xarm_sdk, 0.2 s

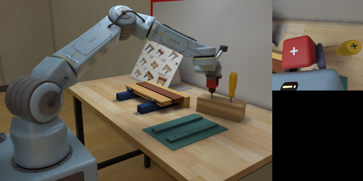R 799 -13 170, 80 24 -55, 31 -95 2, 41. Base. Camera -52 -665 431, 52 80 -31, 84 -55 0
arm.set_servo_cartesian([798.7, -12.5, 170.2, 177.5, -56.3, 20.0])
arm.set_gripper_position(488)
base.move(0.0, 0.0, 0.0)

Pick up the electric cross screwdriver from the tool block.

arm.set_servo_cartesian([798.5, -11.8, 179.7, 177.4, -56.3, 20.0])
arm.set_gripper_position(376)
base.move(0.0, 0.1, 0.0)
